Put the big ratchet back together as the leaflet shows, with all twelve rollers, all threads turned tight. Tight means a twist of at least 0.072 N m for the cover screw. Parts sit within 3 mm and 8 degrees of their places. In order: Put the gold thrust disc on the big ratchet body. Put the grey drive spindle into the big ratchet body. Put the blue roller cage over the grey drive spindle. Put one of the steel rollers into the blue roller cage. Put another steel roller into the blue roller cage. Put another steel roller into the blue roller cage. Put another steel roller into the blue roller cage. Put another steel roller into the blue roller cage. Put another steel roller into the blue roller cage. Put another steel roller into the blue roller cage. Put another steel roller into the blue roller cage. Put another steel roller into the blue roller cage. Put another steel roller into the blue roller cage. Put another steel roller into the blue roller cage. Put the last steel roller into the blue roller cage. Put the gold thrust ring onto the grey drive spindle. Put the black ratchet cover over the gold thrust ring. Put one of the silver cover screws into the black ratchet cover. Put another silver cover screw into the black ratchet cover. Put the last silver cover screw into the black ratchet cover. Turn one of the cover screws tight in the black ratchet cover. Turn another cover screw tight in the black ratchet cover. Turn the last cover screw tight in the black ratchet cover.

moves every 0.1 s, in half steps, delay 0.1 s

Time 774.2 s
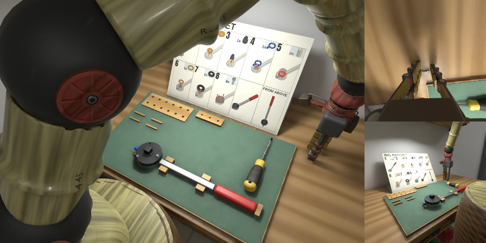C549 R589659355500600500442500419030e522517319

R496502500
hold
hold
R495482498500502500500
R492464497500510500490
R493460498499538498488
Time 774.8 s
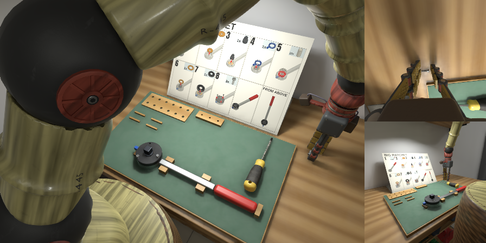C549 R589659354500600500442500419030e522517319

R490472497499566498500
R490486497500582500500
R492490497500584500500
R494490496500586500500
R491490495500586500500
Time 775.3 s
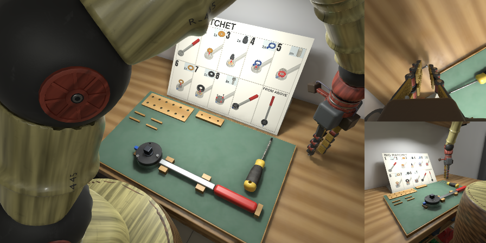C549 R587653354500600500409500459018e519513318

R490492496500586500500
R490494496500584500500
R490496497500584500500
R493500498500580500500
R492506497499562498500
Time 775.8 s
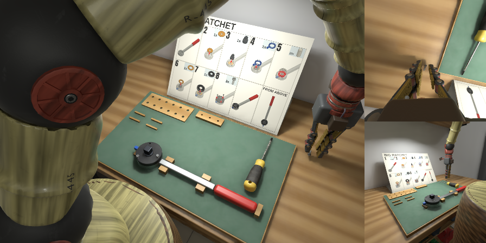C549 R586652353500600500405500532018e518511317

R492512497499538498500
R492508497500518500500
hold
R497496499500500500500
hold
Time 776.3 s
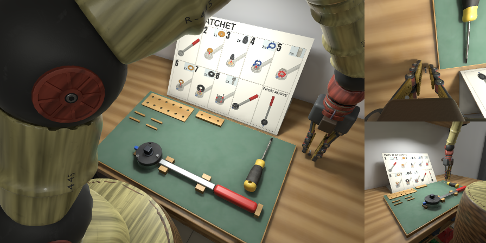C549 R585655353500600500420500560018e518512317

hold
R498502501500498500500
R500508500499496498500
R499514498499496498500
R497516499
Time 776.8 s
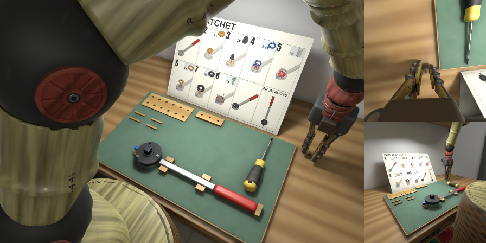C549 R585656353500600500419500558018e519513318

R497516499
R497516499
R497508499
hold
R497502499500500500491
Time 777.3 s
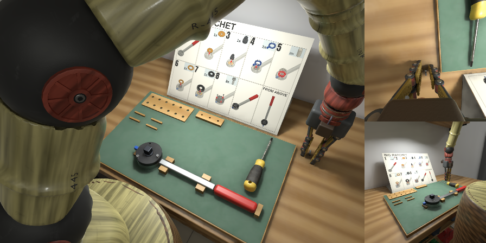C549 R585659353501600500419501558018e520515319

R497502499500500500491
R497502499500500500491
hold
hold
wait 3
R497502497500500500486
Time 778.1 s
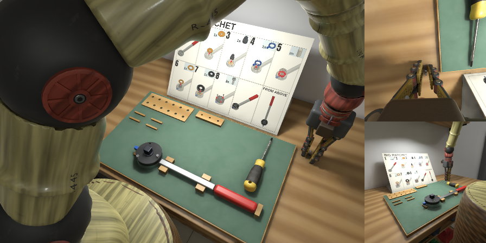C549 R585660353500600500419500558011e520515319

hold
hold
hold
hold
hold
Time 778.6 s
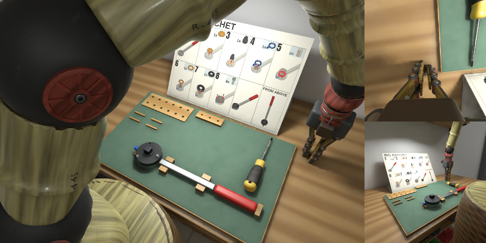C549 R585660353500600500418500558008e520515318

hold
hold
R493474492
R484448483
R463424467
R434422453498500501500
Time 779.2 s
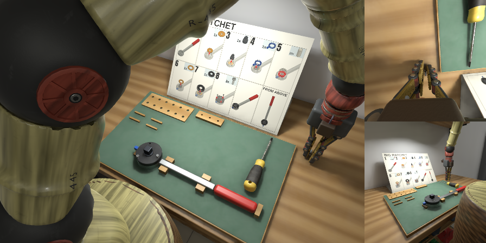C549 R584656352500600500418500558007e518512317

R407444449497498503500
R386470453493496505500
R375492455492496507500
R373496458493496505500
R373498456494498507500
